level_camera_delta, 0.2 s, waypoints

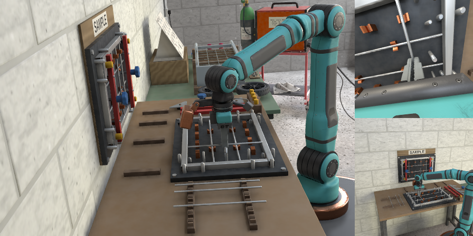R 112 601 1364, 0 100 0, -3 0 -100, 5. Camera 663, -3 34 94, 100 8 0

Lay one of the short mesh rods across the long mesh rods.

R500503499500500500495
